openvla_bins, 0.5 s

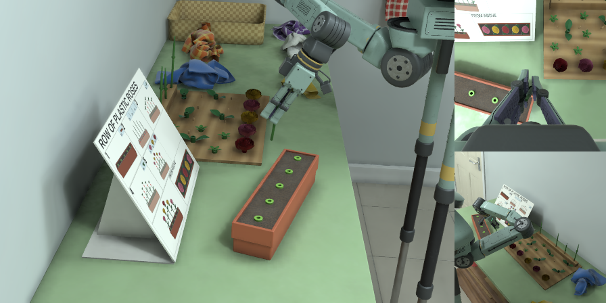R 108 -93 1618, -52 75 42, 9 -44 90, 6. Base. Camera 806, 3 -90 -44

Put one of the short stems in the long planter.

166 141 104 128 127 129 0 128 128 128
